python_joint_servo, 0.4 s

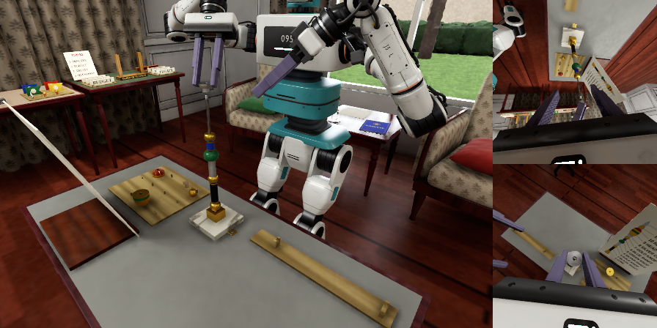R joints 99 19 -71 98 79 -92 -131, 511 8 455, 43 23 -87, 48 -88 0, 37. L joints 53 44 -14 116 95 -98 -13, 443 150 451, 25 -68 -69, 94 34 0, 80. Torso joints 362. Camera 966 573 604, -64 -60 -48, -68 73 -1
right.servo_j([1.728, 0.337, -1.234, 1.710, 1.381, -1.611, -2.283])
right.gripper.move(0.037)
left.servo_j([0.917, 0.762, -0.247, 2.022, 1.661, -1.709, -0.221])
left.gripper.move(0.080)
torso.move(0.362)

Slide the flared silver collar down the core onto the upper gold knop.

right.servo_j([1.696, 0.348, -1.251, 1.737, 1.353, -1.589, -2.271])
right.gripper.move(0.000)
left.servo_j([0.916, 0.762, -0.246, 2.022, 1.661, -1.709, -0.221])
